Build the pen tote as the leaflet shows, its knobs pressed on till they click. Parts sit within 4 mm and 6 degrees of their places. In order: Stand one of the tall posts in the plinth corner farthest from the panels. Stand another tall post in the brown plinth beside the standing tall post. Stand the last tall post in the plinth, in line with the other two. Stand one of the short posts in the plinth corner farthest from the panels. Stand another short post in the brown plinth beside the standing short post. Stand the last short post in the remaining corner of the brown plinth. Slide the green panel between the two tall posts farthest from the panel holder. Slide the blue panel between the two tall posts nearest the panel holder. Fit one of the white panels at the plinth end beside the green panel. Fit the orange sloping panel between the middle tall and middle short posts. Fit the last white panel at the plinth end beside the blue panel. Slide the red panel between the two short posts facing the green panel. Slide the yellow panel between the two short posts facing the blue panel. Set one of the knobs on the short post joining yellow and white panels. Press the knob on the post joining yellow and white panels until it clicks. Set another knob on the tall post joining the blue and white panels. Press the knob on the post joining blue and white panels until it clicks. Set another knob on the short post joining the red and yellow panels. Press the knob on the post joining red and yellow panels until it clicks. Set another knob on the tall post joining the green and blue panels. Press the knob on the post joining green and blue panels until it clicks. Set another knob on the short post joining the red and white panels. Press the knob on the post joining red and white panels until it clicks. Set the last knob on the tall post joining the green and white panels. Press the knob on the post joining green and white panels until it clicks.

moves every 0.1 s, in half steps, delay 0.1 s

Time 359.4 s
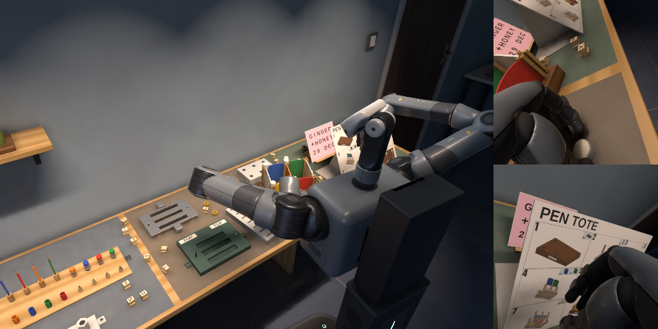C534 R632689569500600500512500599015t517531624i525563625m506562625r487541566e695623486 L566746522500600499448499415030t517476623i526429624m506430624r487459566e477663464

L500508500t500497500i500504500m500504500
Lt500496500i500504500m500504500
Lt500496500i500504500m500504500
Lt500496500i500504500m500504500
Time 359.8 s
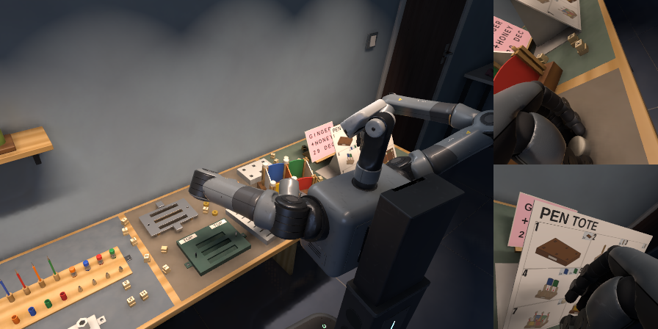C534 R632689569500600500512500599015t517531624i525563625m506562625r487541566e695623486 L566747522500600499448499415022t517473623i525434624m506434624r487459566e478665464

Lt500501500i500504500m500504500
Lt500498500i500501500m500501500
Lt501488497i500504499m500504498r500500499
Lt502477492i499508497m500508496r500500497
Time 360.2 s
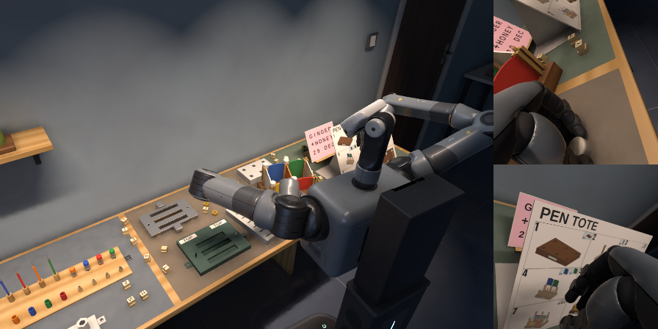C534 R632689569500600500512500599015t517531624i525563625m506562625r487541566e695623486 L566747522500600499448499415020t517473624i525437625m506436625r487459566e478665464

Lt503473490i499511496m500511495
Lt503476491i499512496r500500497
L500494500i499513496m500513495r500500497
L500482500
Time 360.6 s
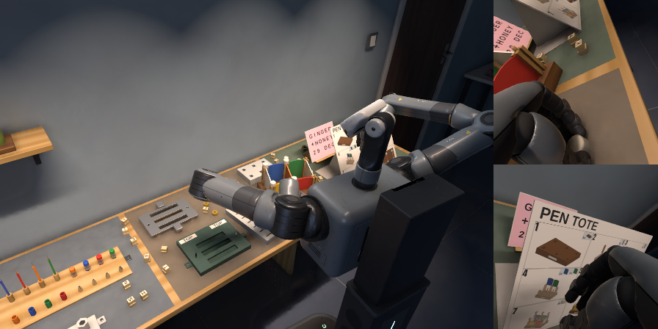C534 R632689569500600500512500599015t517531624i525563625m506562625r487541566e695623486 L566747522500600499448499415016t517468623i525437624m506436624r487459563e478665464

L500464503r500500497
L506442511e503450508
L514426526500502500500r500500497e511436517
L525422545500506500500e528428531
